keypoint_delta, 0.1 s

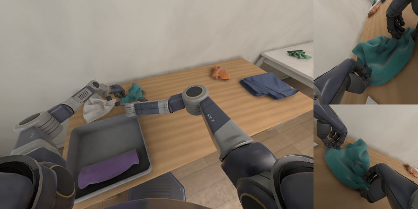R -116 608 454, -2 98 18, 21 -17 96, 24, tips 15 28 123, 21 67 125, 4 68 125, -13 64 122, -28 66 109. L -277 610 558, 3 99 17, -71 14 -69, 0, tips 16 -42 122, 21 -57 126, 4 -56 125, -13 -52 121, -27 -54 109. Base. Head 0 52. Camera 1427, 0 79 62, 100 0 0

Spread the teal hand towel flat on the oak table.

R499502496502498511498501493t500506499i500494499m500497499r500497500l500498500 L500501500499501501499501501t501489496i499510497m501503499r500501500l500500500 B500500500 E501500
